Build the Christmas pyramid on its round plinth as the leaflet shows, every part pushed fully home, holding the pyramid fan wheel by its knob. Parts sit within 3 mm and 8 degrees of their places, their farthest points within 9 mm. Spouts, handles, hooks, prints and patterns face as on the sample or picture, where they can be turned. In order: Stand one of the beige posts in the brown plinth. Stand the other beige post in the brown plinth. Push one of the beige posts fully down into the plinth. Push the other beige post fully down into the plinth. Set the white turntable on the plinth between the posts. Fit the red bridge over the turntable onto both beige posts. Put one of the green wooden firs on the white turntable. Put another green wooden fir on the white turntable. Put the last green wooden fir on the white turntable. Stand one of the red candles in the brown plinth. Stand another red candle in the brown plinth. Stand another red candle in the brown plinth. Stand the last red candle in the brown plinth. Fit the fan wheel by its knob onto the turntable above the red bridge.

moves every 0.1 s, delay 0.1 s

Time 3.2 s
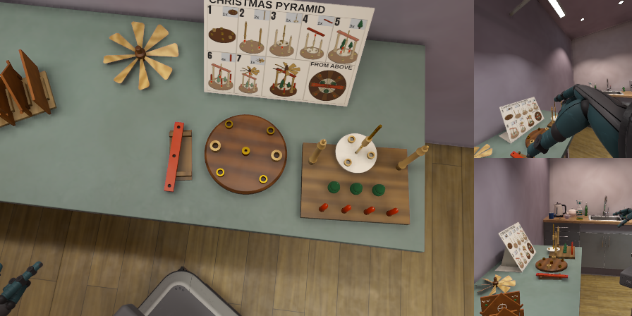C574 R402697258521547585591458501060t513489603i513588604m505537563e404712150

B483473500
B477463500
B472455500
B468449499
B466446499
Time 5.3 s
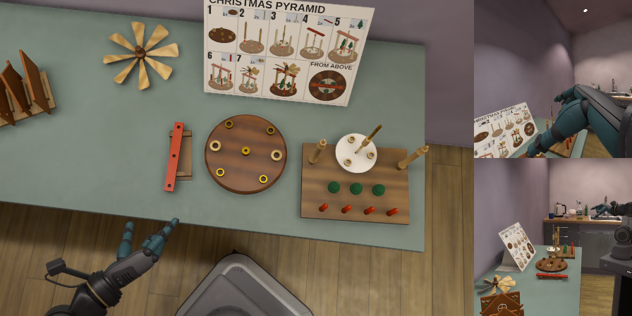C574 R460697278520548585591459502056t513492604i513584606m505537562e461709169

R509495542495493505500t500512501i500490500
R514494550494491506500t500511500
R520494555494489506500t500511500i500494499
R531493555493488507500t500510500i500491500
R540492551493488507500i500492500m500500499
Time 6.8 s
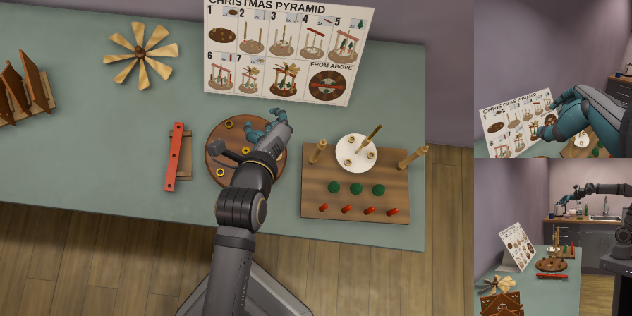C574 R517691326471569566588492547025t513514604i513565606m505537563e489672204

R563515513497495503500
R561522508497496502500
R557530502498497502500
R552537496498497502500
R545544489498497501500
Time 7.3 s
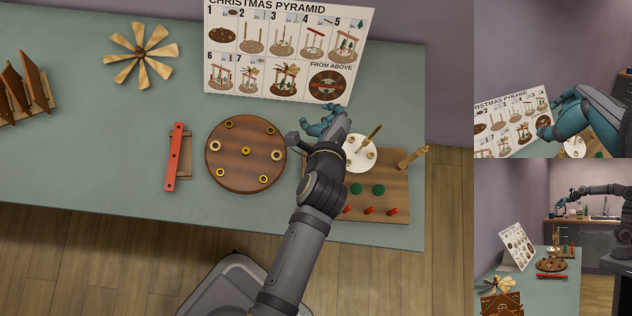C574 R542703327463570561585498553025t513514604i513565606m505537563e497671215

R538549484498497501500
R532552482
R528553482499499501500
R524551484499499501500
R520547487
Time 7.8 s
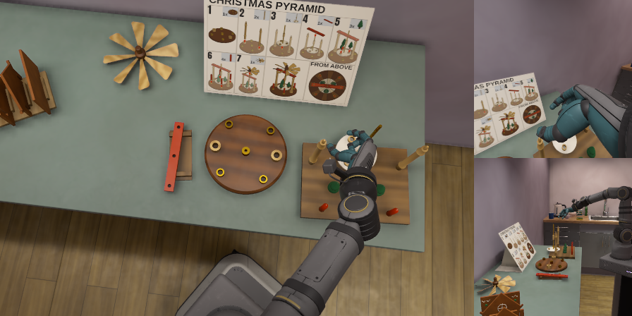C574 R555725320460570559583501556025t513514604i513565606m505537563e499671223

R516541491
R511535495
R505529499
R501522503
R499513503
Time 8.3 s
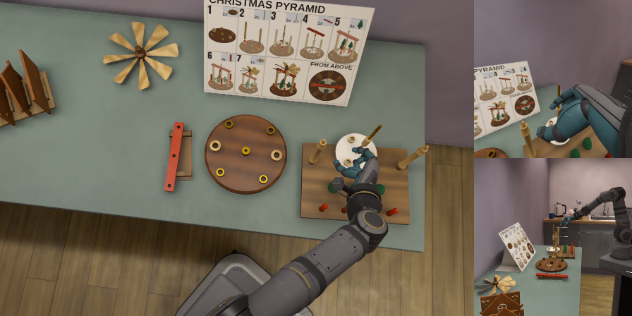C574 R559738318460570559583500556025t513514604i513565606m505537563e498672236

R499506503
hold
hold
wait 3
R498499501
hold
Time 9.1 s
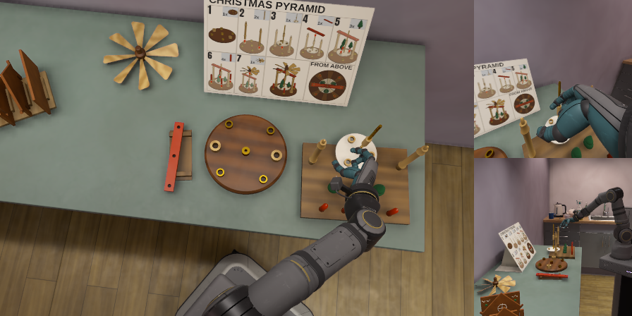C574 R559739318460571559583500556025t513514604i513565606m505537563e498673237

hold
hold
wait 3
R493507508
R488515515
R483522520
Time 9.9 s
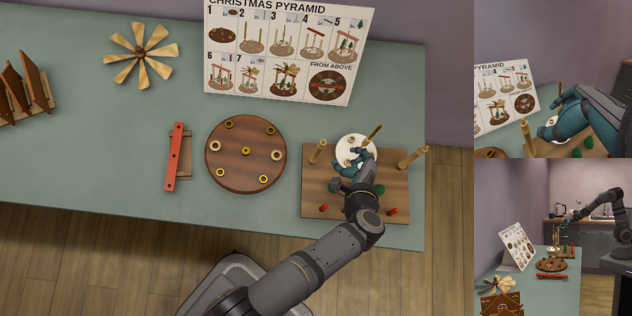C574 R558740320460570559583500556025t513514604i513565606m505537563e497673238

R484522520
R488516514
hold
hold
hold
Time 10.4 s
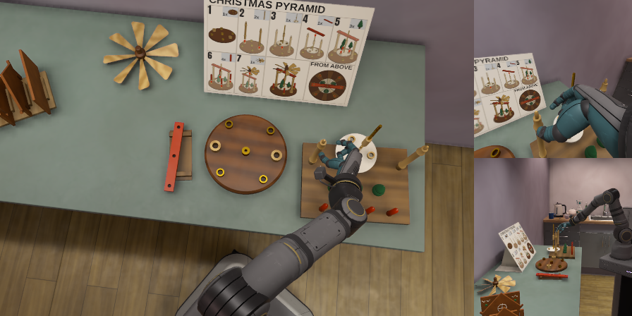C574 R553747326460571559583500556025t513514604i513565606m505537563e496675243

hold
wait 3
R494508509t500505500i499495500
R490516515
R489517516t500505500i500494500
R493511510500500499500t500505500i500493500
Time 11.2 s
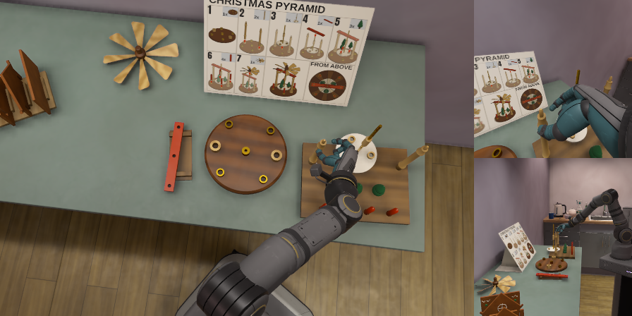C574 R550752330460571559583500556017t513518605i513559606m505537563e496677247

R497504504t500504500i500493500
Rt500504500i500493500
Rt500504500i501493500
Rt500505500i501493500
Ri501493500
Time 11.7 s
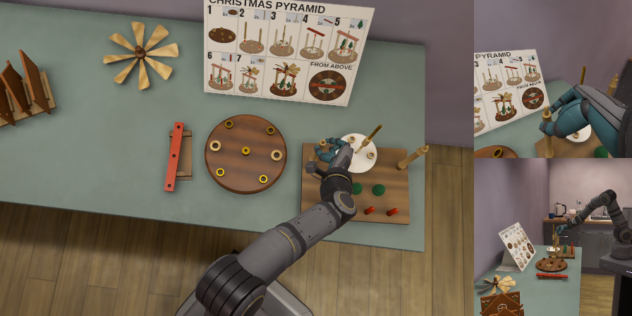C574 R550752330461571559583500556007t513524605i513550606m505537563e495677248

Rt500501500
Rt500504499i501494498m500500499
Rt501509497i502491496m500500497
Rt501513496i502489495
Ri501490496m500500497
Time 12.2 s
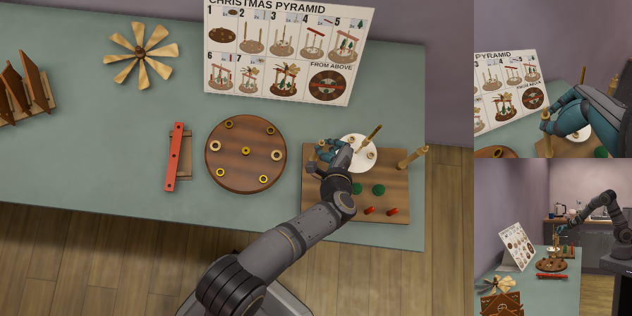C574 R550752330461571559583500556006t513524604i514548606m505537561e495677248

Rt501513497i501488496m500500497
Rt501512497
Rm500500497
R499499501t501513496i502486495
R499494501t502514496i503485494m500500497
R498487501500499500500t502515496
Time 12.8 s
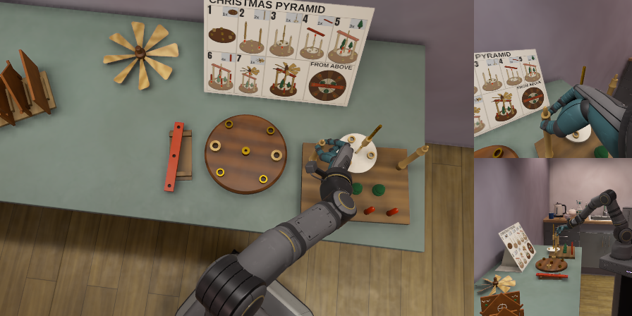C574 R550752330461571559583500556005t513525604i513547606m505537556e495677248

R493478501500497500500m500500498
R486472503500495500500m500500498
R477470505500492501500m500501498
R468472507499490501500
R462478508499488501500
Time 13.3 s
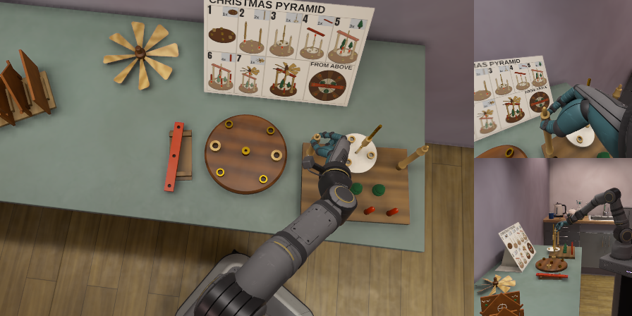C574 R543741332456571555578500562005t513525605i515547606m505538553e495673239

R459485508499487500500
R463494507500487500500
R468501506500489501500
R477507505500492501500
R485509504500494501500
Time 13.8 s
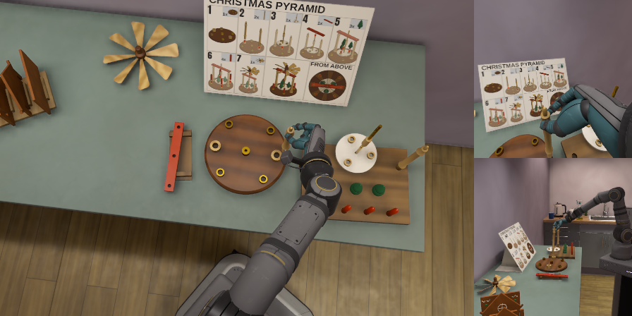C574 R528739334447571546567501575005t513525605i515547606m505538553e494672236

R493509502
R497507501500498500500t503515495
hold
R499502501
hold
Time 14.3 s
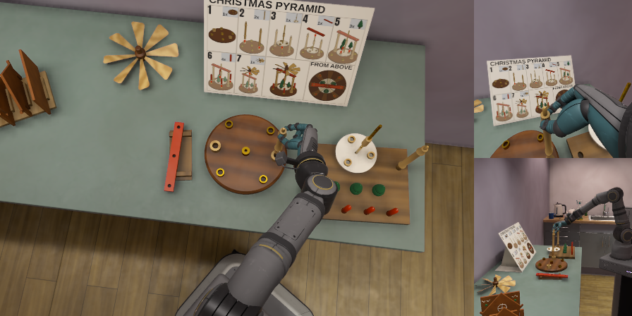C574 R526741334445571545564501577005t513525604i515547606m505538553e494673238

hold
hold
R499500499
R499501498
R499501497
R499502496t504515496
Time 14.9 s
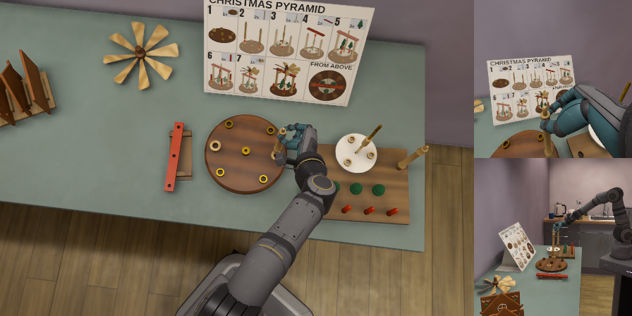C574 R526742334445570545564501577005t513525604i515547606m505538553e494673237

R499502496
R499502497
hold
R499500500
R499500500
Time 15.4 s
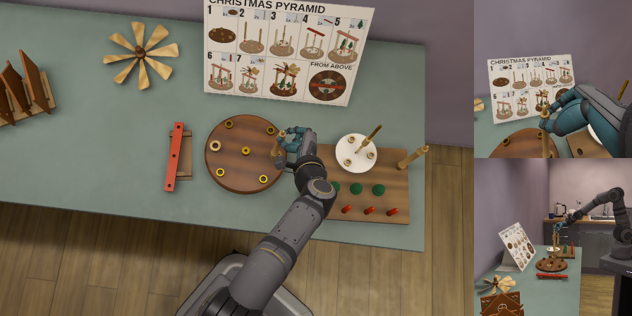C574 R526742333445570545564501577006t515525605i515547606m505538553e494673236

hold
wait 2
R500500501
R501500502
R503500503
R504500503
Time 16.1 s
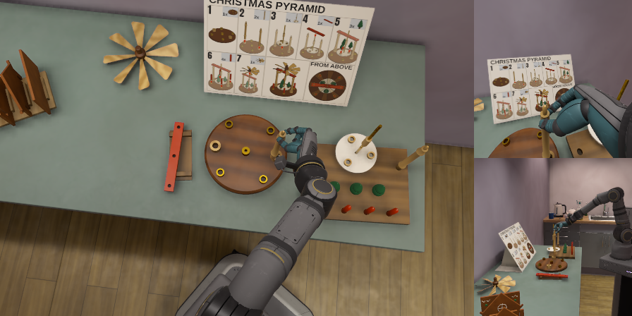C574 R526742333445571545564501577006t515525605i515547606m505538553e494673237

R504500503
R504500503
R504500503
R503500503
hold
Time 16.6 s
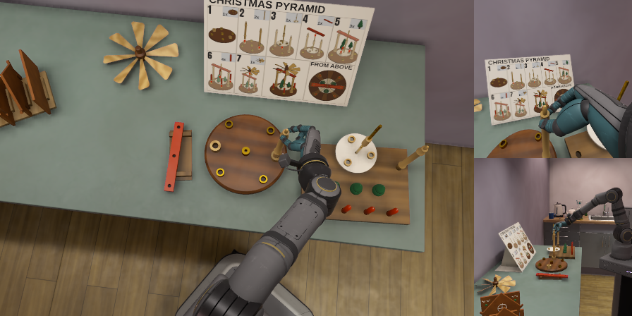C574 R528743334445571545564501577006t515525605i515547606m505538553e494673240

hold
Rt501515495
hold
hold
R500500501
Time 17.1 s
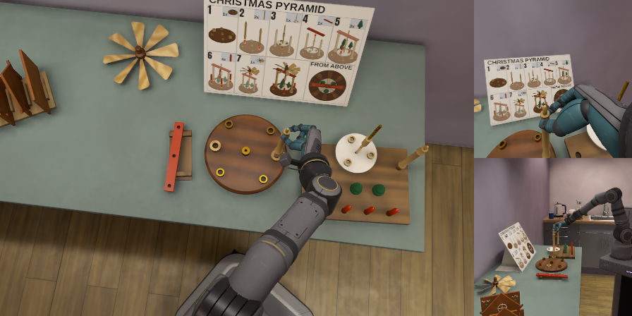C574 R528743334445571545564501577005t515525605i515547606m505538553e494673240

R501501501
R501502501
R500504501
R499505501
R499506500
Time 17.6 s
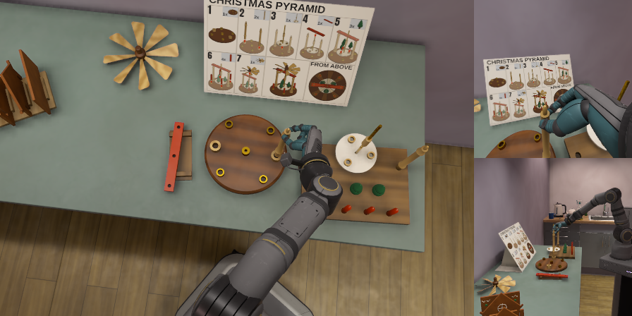C574 R529744334445571545564501577005t515525605i515547606m505538553e494674241

R497506500500500499500
R495506500500500497500
R493507500500500496500
R493507500500500496500
R495507500
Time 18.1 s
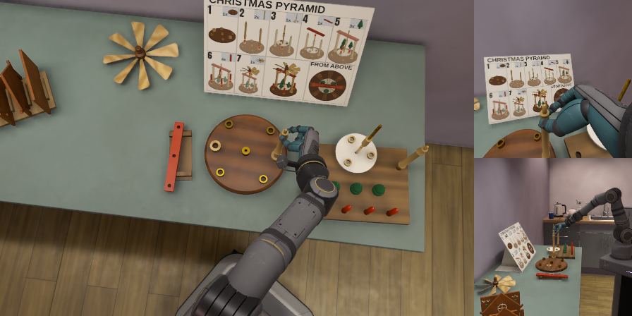C574 R527746334447572545564499577005t517525604i515547606m505538553e494674240

Rt498514495
hold
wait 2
R499503501t498516495i501484493
R500505500t498517495
R500507500
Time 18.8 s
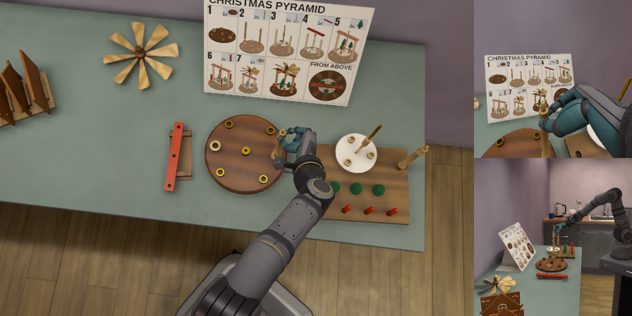C574 R527747334448573545564498577000t516530603i516541604m505538553e494674240

R500507500t498509497i500492496
R500506500t500509497i501491496
R500505500t498497502i499505502m500499510
Rt498500502i499502502
R499502501t499501501
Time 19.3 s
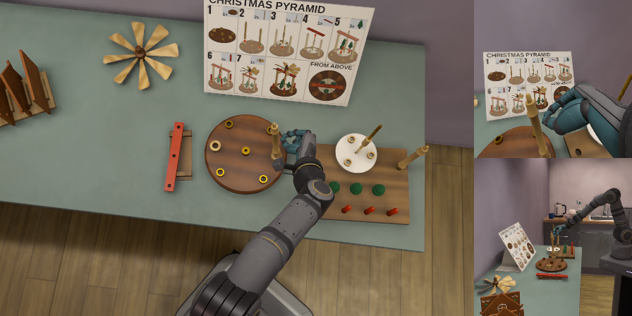C574 R527749334448573545564498577000t513531604i515543605m505536560e493674242

Rt499504500
Rt500505500
Rt500505500
R499499501t500503500
R499495501499500501500t500498500i500503501
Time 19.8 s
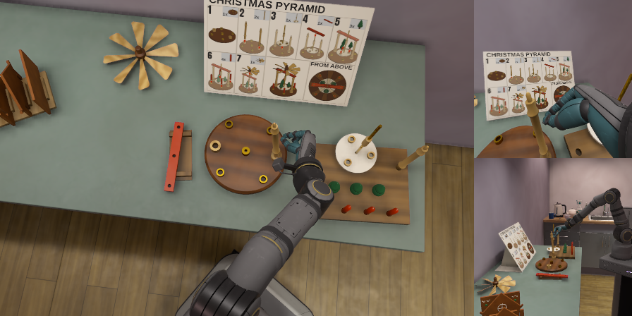C574 R527750334448573545564498577000t513534605i514544606m505537563e493674242

R498490502t500491500i499510501
R497486502499500501500t500487499i499514500
R496484504i498514500
R493483505i499509499
R491484507t500497500i500504499
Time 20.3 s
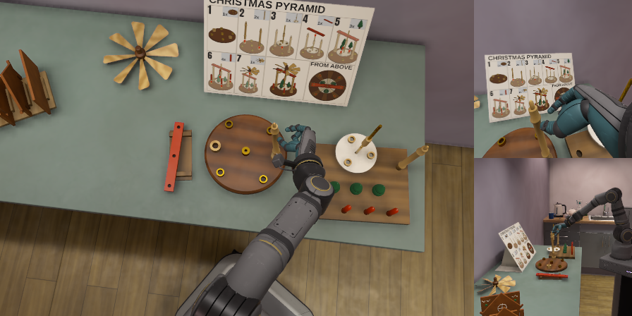C574 R526744335447573544564500577013t512522604i512558606m505537563e493673239

R489486508
R489490509
R489494508
R491498506
R494499504
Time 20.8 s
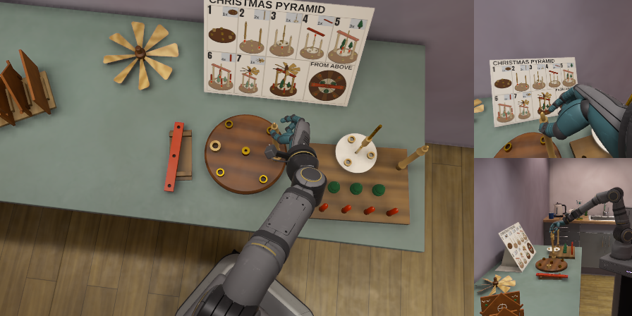C574 R522740338447573544564500577015t512520604i513558606m505537563e493673237

R496500503
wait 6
R500500500
hold
hold
Rt500505500i500495500
Rt500506500i500494500
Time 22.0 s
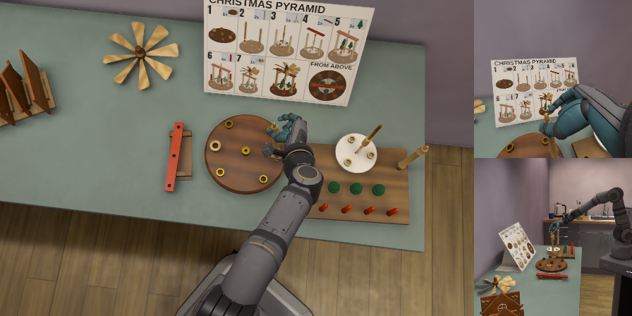C574 R521740338447573544564500577015t512520604i513558606m505537563e493673237

Rt500506500i500494500
Rt500505500i500493500
Rt500504500i500494500
Rt500504500i501493500
Rt500505500i501493499
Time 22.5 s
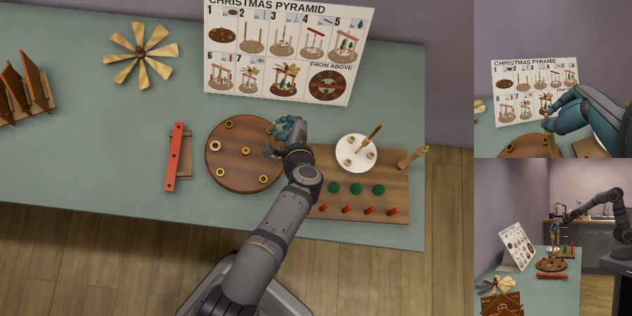C574 R521740338447573544564500577002t513528605i513549606m505537563e493673237

Rt500505500i501494499
Rt500503499
Rt500507497i501492497m500500498
Rt501511495i502488495m500500497
hold
Rt501512496i502489496m500500497
Rm500500497
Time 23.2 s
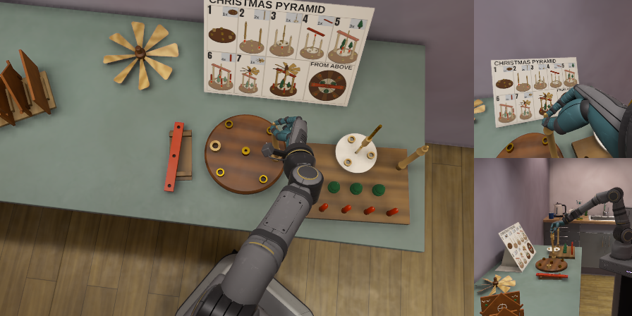C574 R521740338447573544564500577000t513530604i514545605m505537560e493673237

hold
Ri502488496m500500497
hold
hold
R500500500i502490496m500500498
R502500498m500500498
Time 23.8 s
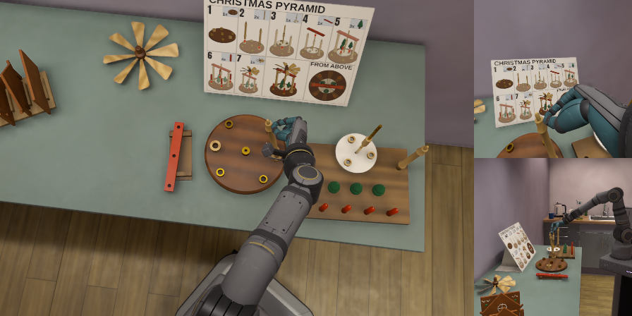C574 R521740338447573544564500577000t512534603i514541605m505537556e493673237

R503500497m500500498
R503499497m500501498
hold
hold
R499500501t501506498i500494497m500500499
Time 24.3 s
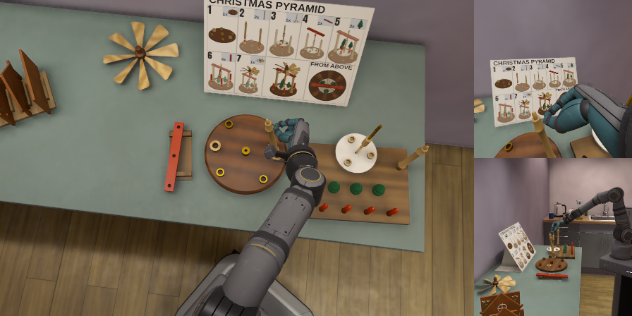C574 R522740337447573544564500577000t512534603i516541605m505538553e493673237

Rt500501500i499499499m500500501
Rm500499502
R499501500t501499500i500499500m500499503
R498502499t500494500i499507501m500499504
R498504498t500488501i499515501m500500505
